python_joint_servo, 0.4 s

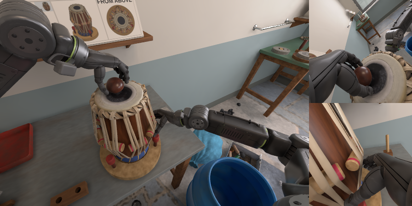R joints 36 59 -53 121 68 -29 61, 466 -85 848, -11 81 -57, 99 14 1, 81, tips 13 -11 103, 18 89 104, 3 90 105, -10 90 102, -24 88 85. L joints 87 33 -55 112 86 -79 18, 460 11 1071, 7 -12 -99, -50 86 -14, 54, tips 13 -5 104, 18 -71 105, 3 -74 105, -11 -71 102, -23 -75 92. Torso joints 614. Base. Head -14 43. Camera 134 -21 1289, 71 -18 -68, -24 -97 0
right.servo_j([0.635, 1.035, -0.931, 2.105, 1.191, -0.506, 1.063])
right.gripper.move(0.081)
right.move_thumb(0.013, -0.011, 0.103)
right.move_index(0.018, 0.089, 0.104)
right.move_middle(0.003, 0.090, 0.105)
right.move_ring(-0.010, 0.090, 0.102)
right.move_little(-0.024, 0.088, 0.085)
left.servo_j([1.511, 0.578, -0.954, 1.951, 1.495, -1.384, 0.313])
left.gripper.move(0.054)
left.move_thumb(0.013, -0.005, 0.104)
left.move_index(0.018, -0.071, 0.105)
left.move_middle(0.003, -0.074, 0.105)
left.move_ring(-0.011, -0.071, 0.102)
left.move_little(-0.023, -0.075, 0.092)
torso.move(0.614)
base.move(0.000, 0.000, 0.000)
head.move(-0.245, 0.748)

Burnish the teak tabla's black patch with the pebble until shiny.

right.move_middle(0.003, 0.089, 0.106)
right.move_little(-0.024, 0.088, 0.086)
left.gripper.move(0.056)
left.move_thumb(0.013, -0.006, 0.104)
left.move_index(0.018, -0.072, 0.105)
left.move_middle(0.003, -0.073, 0.105)
left.move_ring(-0.011, -0.074, 0.102)
left.move_little(-0.023, -0.076, 0.091)
